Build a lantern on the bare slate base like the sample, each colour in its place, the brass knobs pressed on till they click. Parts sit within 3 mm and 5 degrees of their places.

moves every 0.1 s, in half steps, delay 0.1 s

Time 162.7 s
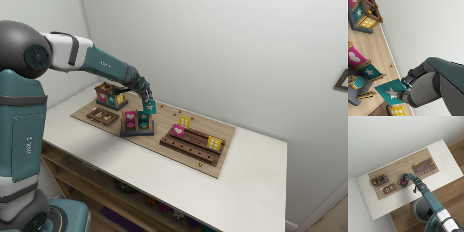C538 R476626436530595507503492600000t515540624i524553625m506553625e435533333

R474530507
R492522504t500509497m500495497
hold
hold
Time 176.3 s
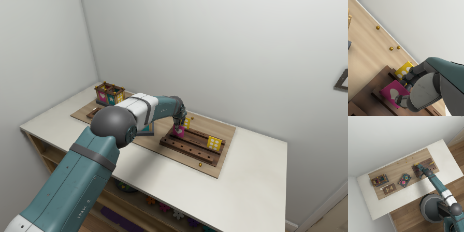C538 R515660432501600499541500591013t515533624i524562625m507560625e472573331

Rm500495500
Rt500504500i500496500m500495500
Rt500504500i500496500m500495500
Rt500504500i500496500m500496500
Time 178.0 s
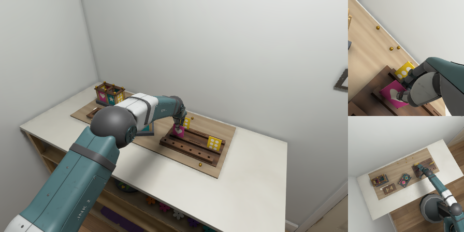C538 R515659432501600499541500591000t515539624i523553624m507552626e472572330

R493440499501498498500
R483432499501496498500
R460424502500492497500
R436422503500488497500
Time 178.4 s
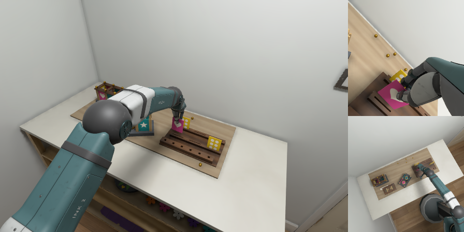C538 R511645432502600500538499593000t515539624i523553625m507552626e469565327

R415430504501484496500
R401446506502480497500
R393460507504478495500
R388468506504478495500
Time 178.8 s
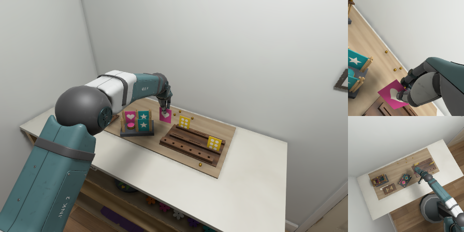C538 R495634433505600502527497596000t515539624i523553625m507552626e462557324

R387476505504478495500
R385480506502478497500
R387482507501478496500
R387482507504476495500
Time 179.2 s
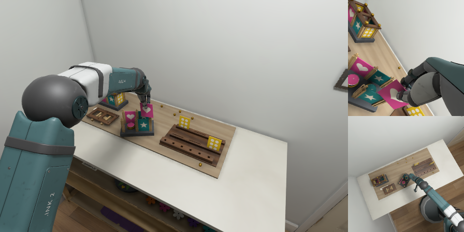C538 R472629434508600505511494599000t515539624i523553625m507552626e453550321

R397490505504478495500
R413502503502482497500
R446518503501490498500
R475528503
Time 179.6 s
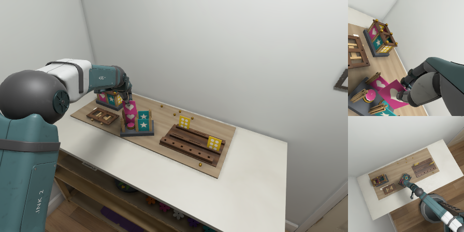C538 R453628435511599509496491600000t515539624i523553625m507552626e445548319

R492522501
hold
R498500499500500500500
hold
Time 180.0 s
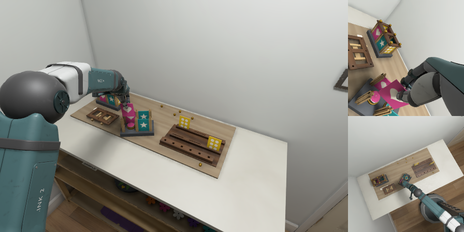C538 R452631435510599509496491600000t515539624i523553625m507552626e444549320

R502496501
R508484503502502501500
R518474506500506503500
R548478517499516507500t500510496i499497499
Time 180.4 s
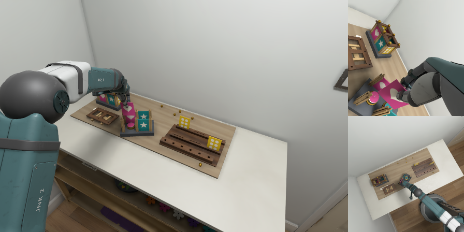C538 R452629436510599509497491600000t515539624i523553625m507552626e444549320

R579490529498524512500
R601502537500530513500
R605506538502532514500
R590506531501528511500
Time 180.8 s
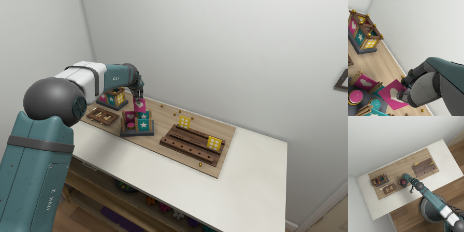C538 R471628443502600507518492598000t515540624i523554625m507552626e452556326

R571506523501520508500
R541504512502512504500
hold
hold
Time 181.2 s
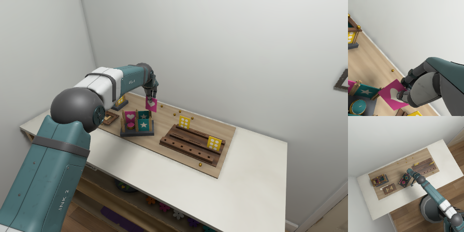C538 R480629446498600508528493596000t515540624i523554625m507552626e456561329

hold
hold
B500500506
B500500516
Rt499509497 B500500528
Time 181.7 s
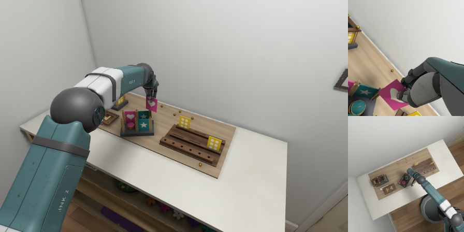C538 R479629446498600508527493596000t515540624i523554625m507552626e455561329

R497500500 B500500539
R497500500 B500500549
B500500559
R498498499 B501500566
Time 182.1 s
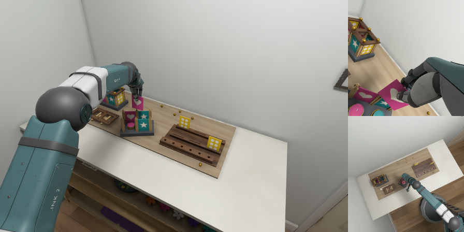C538 R459629448498600508518493598000t515539624i523554625m507552626e447561329

R498498499 B501500573
B501500578
R497500500 B500500581
R500500500500500500500 B500500582
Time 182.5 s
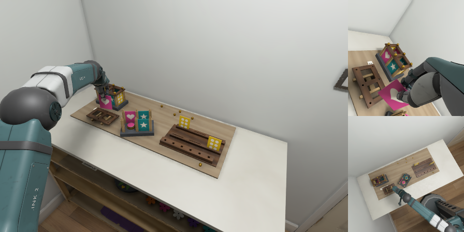C538 R417629446496600507497493600000t515539624i523554625m507552626e431561327

B501500581
B501500580
B501500576
B501500571
